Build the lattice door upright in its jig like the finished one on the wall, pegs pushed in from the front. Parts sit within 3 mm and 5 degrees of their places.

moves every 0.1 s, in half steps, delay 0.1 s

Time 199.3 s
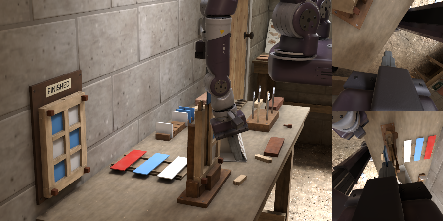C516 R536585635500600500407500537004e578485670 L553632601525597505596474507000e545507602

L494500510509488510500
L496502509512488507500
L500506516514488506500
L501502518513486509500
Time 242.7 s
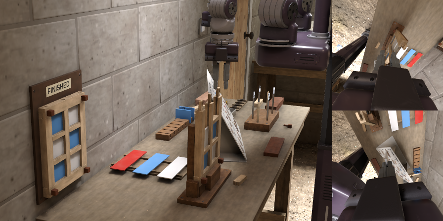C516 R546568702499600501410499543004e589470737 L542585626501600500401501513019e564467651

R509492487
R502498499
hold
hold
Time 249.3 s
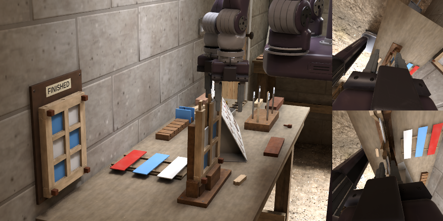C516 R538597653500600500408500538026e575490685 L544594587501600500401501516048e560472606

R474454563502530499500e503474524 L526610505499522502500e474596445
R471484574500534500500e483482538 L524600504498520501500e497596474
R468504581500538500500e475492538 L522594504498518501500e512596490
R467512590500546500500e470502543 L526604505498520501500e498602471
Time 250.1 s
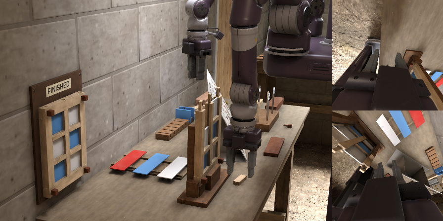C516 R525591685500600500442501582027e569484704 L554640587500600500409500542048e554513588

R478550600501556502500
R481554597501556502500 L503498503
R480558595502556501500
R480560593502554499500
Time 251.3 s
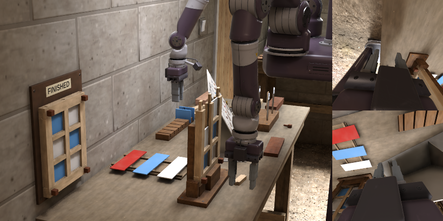C516 R512624738500600499538500592027e551510735 L555646588500600499410500543048e554520586

hold
hold
hold
B501497500
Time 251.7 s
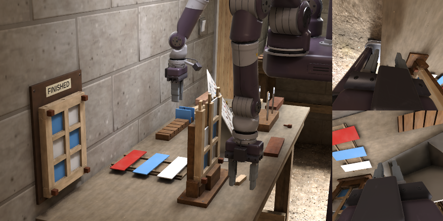C516 R512624738500600500538500592027e551510735 L555647587500600500410500543048e554520586

B502489500
B504478500
B506467500
B507457499
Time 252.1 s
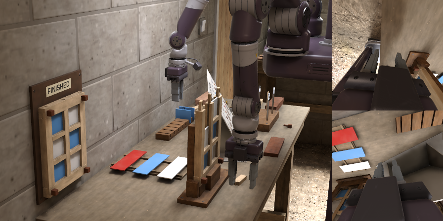C516 R512624742500600501538499593027e552510740 L556647591500600500410500543048e554520591

B509449499
B510442499
B511438500
B512435499
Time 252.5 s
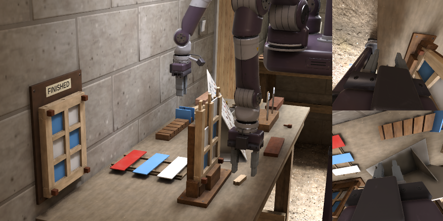C516 R517624764500600500538500592027e556510761 L560646613500600499410500543048e559519612

B512434499
B512434499
B511436500
B510442499
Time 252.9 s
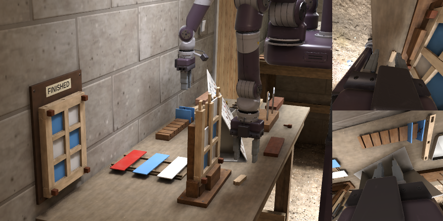C516 R523624792500600500538500592027e562510789 L566647641500600499410500544048e564520640

B509449499
B508458499
B506466500
B504477500
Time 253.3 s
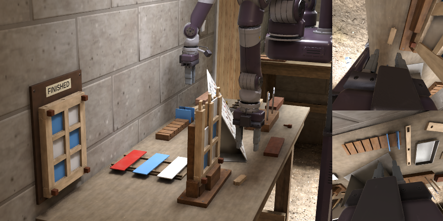C516 R528624815500600500539500592027e567510811 L570646664500600499410500544048e569520662

B502489500
hold
hold
hold
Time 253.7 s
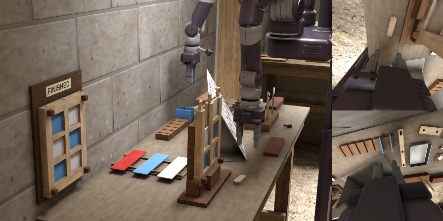C516 R529624822500600500539500592027e568510818 L572646670500600499410501544048e570520668

hold
hold
hold
hold
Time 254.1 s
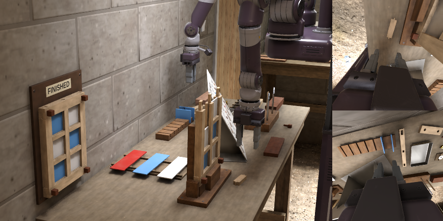C516 R529624820500600500539500592027e568510818 L571647669500600500410500544048e570520668

hold
R499502498 L498502494
R478526496 L486522471
R459556495500498500500 L474542449
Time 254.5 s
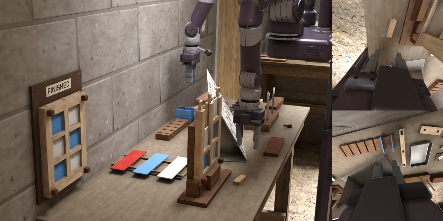C516 R529624821500600500539500592027e568510818 L571647669500600499410500544048e570520668

R451584497 L475556455
R459594503 L485556475501500502500
R479586506 L495534491501500502500
R495564505 L502508499
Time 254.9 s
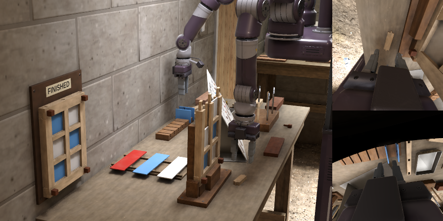C516 R519640820501600500538499593027e564531817 L566658661500600500410500544048e569531665

R501532504
R502510501501502502500
hold
hold
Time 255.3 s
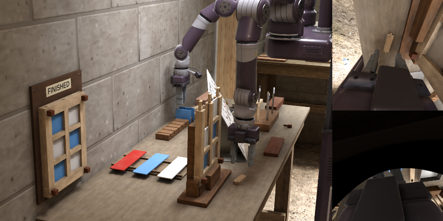C516 R518649820500600500538500592027e565540817 L566659660500600500410500544048e569532665

hold
hold
R504512501 L501526498500508500500
R504526501 L502552493500516500500
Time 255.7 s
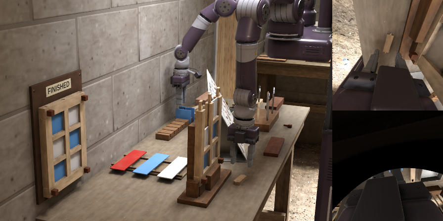C516 R518649820500600500539500592027e565540817 L566659660500600500410500544048e569532665

R502532499 L501552496500512500500
R502526499 L499536498
R504524501 L502530501
R505524503 L505528503
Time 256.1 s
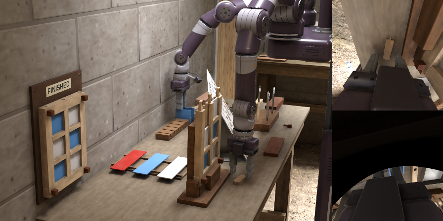C516 R518655820500600500539499592027e565547817 L565669659500600501414500550048e569543665

R502514501 L502516501
hold
hold
R502500501500500500473 L502498501500502500469
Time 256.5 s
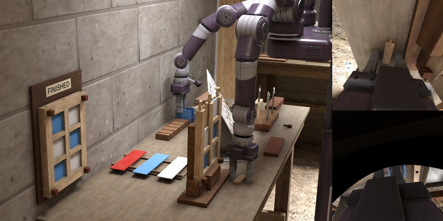C516 R518658820500600500539500592027e566551817 L565673659500600500414500550048e569547665

hold
R502498501
hold
hold
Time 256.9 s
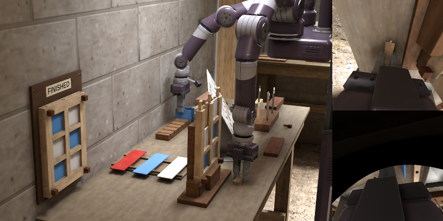C516 R518659820500600500539499592004e566552817 L566673659500600500414500551021e569547665

L502498501500500500495
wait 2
R502480501 L502472499
R502460501 L501442498499498502500
R497450505 L505416486500494500500
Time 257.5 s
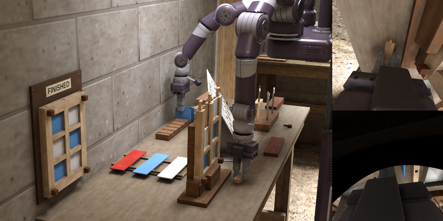C516 R518656820500600500539500592004e566550817 L565670659500600500414500551021e569545665

R494448508 L507400471500488500500
R492442510 L507390457500484500500
R495436514 L505392449502482499500
R503428518 L498392447502482499500
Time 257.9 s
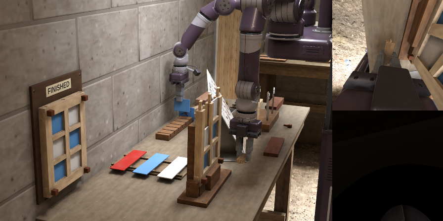C516 R517645822500600500538500592004e565539818 L566649652500600499410500543021e571525663

R514418521 L488388447502484499500
R524404520 L477390454502490499500
R536394517500502500500 L466390460500492500500
R560396508500504500500 L456390460
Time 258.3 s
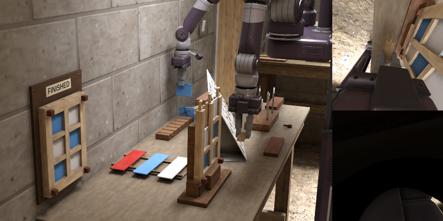C516 R520626826499600500539500592004e566521820 L562626642500600500406500534021e575506664

R586406497499504498500 L451392466
R604414486499506496500 L443394468
R608424478499506496500 L439404473502502499500
R603428467 L436430486502506499500
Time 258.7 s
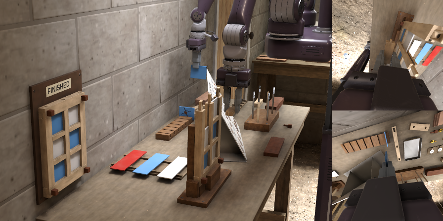C516 R538607824499600500542500591004e575495820 L551604635500600500406500533021e574492670

R597428459499498498500 L434458500500508500500
R578438458499494498500 L445486511
R562450462499492498500 L458502514
R537472477 L478504510
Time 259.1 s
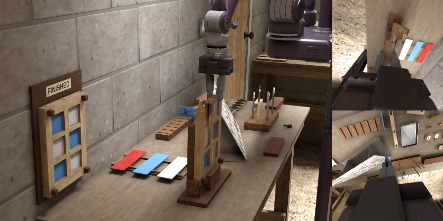C516 R556593815499600501540500592004e589477814 L538597635501600500407501537021e569490673

R514490492
R504498501499498498500
hold
L502498501
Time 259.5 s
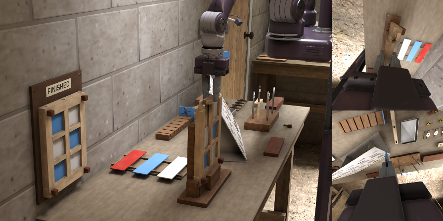C516 R559591813500600500538500592004e593473812 L536597636500600500407500537021e567491674

L499500504
L496502507
L490504509
L486504510
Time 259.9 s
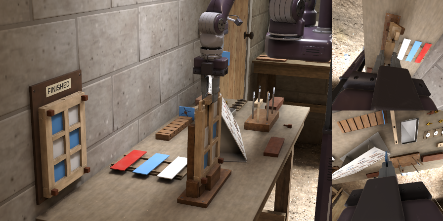C516 R559591813500600500538500592004e593474812 L535598637500600500407500537021e567492674

L489508507
L499514502
L502518501
L504516501
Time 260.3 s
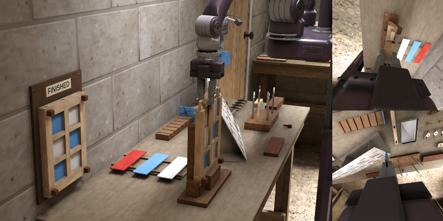C516 R559591814500600500538500592004e593474812 L532601638500600500407500537021e565493674

L504508501
hold
hold
hold
L502538501
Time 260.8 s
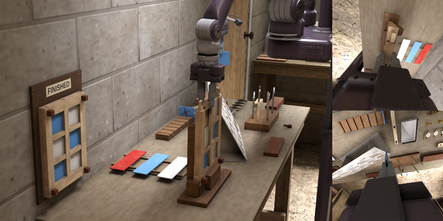C516 R559591813500600500538500592004e593474812 L533603638500600500407500537021e565495674

L502576499
L502570499
L502542499
L503528503
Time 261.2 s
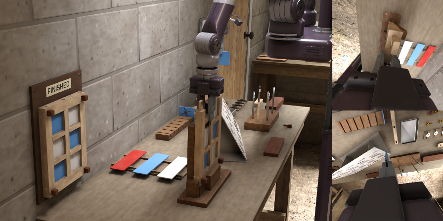C516 R559591813500600500538500592004e593474812 L532614637500600500407500537021e562503671

L503522503
L505512503
hold
hold
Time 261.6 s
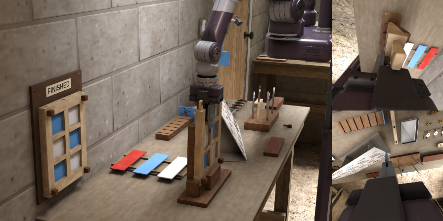C516 R559591814500600500538500592004e593473812 L533619637500600500407500537021e561507670

L502498501
L502498501500500500513
hold
hold
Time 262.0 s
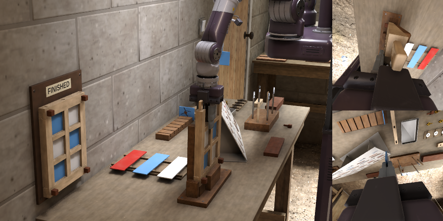C516 R559591813500600500538500592004e593474812 L533619637500600500407500537034e561507670

hold
L502498501
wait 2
R502492468500484500500 L502466501
R503484435500466500500 L502432501
R506478415498452501500 L502408499
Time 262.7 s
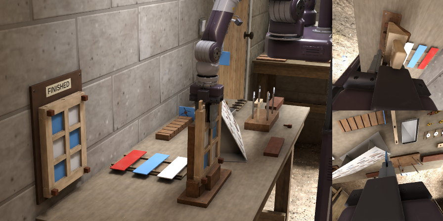C516 R559591811500600501534499594004e593473811 L532617638500600500407500537034e561505670

R506476407498444499500 L504398499
R505476405498440499500 L504390501
R504476408498438501500 L503388503
R504478410498438501500 L501398502
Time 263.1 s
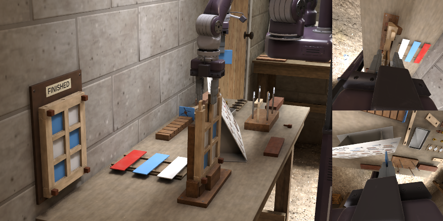C516 R559586791500600501495499600004e596471800 L533596637500600499407500537034e566491675

R504476408498438499500 L501416502
R503476406499438498500 L502452501
R503478404499438498500 L502482501
R503478399498438499500
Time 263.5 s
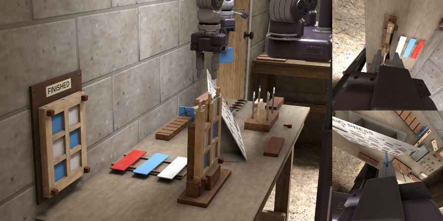C516 R559581772500600501452499588004e599471790 L533580638500600500407500537034e570482680

R505476397498440499500
R505476397498442499500
R503474399498446501500
R504478410498458501500
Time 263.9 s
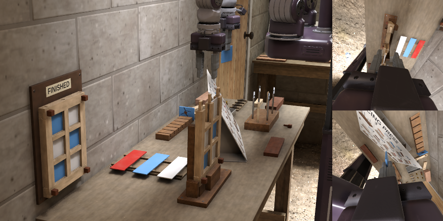C516 R559576750500600501419500559004e601473780 L532580637500600500407500537034e570482680

R505482426498468499500
R504490455499482498500
R502496485500494500500
L503496503
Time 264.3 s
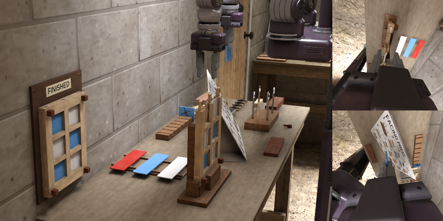C516 R559572734501600501407500538004e602477772 L533580637500600500407500537034e570482680

R502498506498500501500
hold
hold
hold
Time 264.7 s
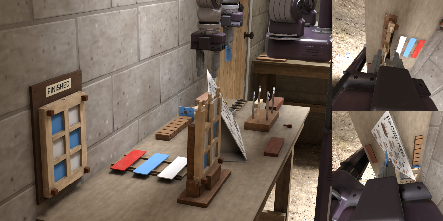C516 R559572734500600501407500537004e602477772 L533579638500600500407500537034e570482680

B500504500
B499510500
B497518500
B496525500
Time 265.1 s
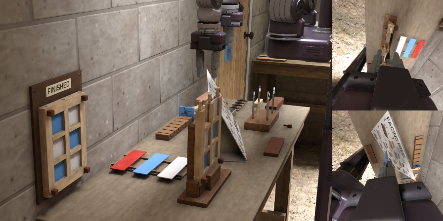C516 R559572733500600500407500537004e601477771 L532579637500600500407500537034e570482678

B495531500
B495537501
B494543501
R502498501 B493548500
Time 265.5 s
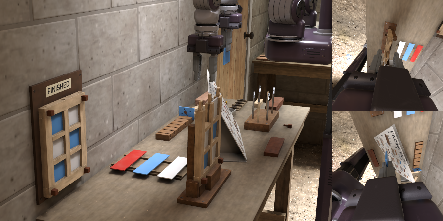C516 R556572720500600501407500537004e598477758 L529579623500600500407500536034e567482665

B492553500
B492556501
B492558501
B491560500
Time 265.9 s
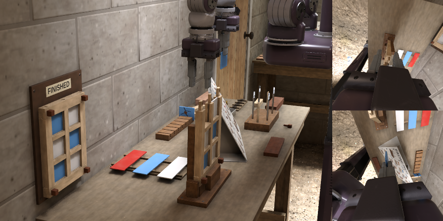C516 R551572698500600501407500537004e593477736 L524579602500600500407500536034e562482644

B491560500
B491559501
B492559501
B492557501
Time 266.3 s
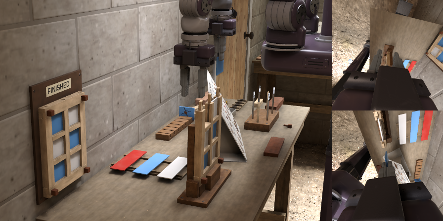C516 R544572672500600501407500537004e587477711 L518579576500600500407500536034e556482619

B492553500
B493549500
B494545500
B494540501
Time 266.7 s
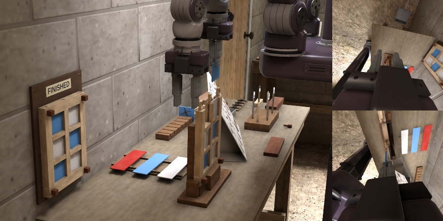C516 R539573649500600501407500537004e581477688 L513580553500600500407500536034e550482596

B495534501
B496528500
B497520500
B498513500
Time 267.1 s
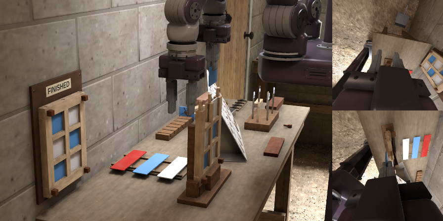C516 R535572634500600501407500537004e578477674 L510580538500600500407500536034e547481581

B499506500
hold
hold
hold
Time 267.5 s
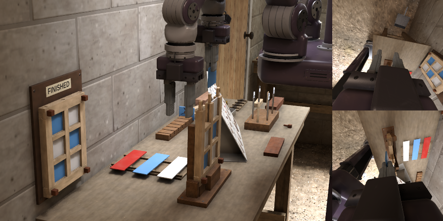C516 R535572631500600501407500537004e577477670 L509579535500600500407500536034e546481578

hold
hold
hold
hold
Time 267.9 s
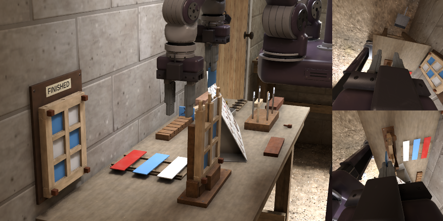C516 R535572631500600501407500537004e577477670 L509579535500600500407500536034e546482577

hold
hold
R523522494500498500500
R539544485500496500500
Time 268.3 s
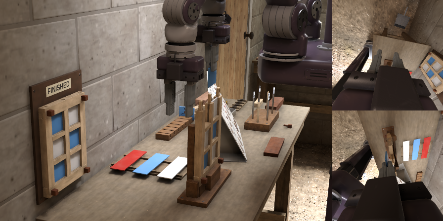C516 R535572631500600501407500537004e577477670 L509579535500600500407500536034e546482578

R526552489500498500500
R498546501500502500500
R478532510
R469518517498502501500
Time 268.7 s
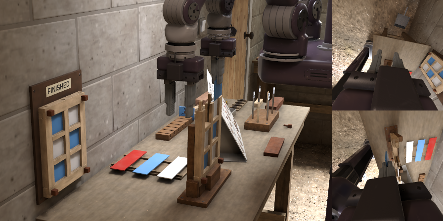C516 R539583629501600501407500536004e576481666 L509579534500600500407500536034e546482577

R478506512
R493500506
hold
hold
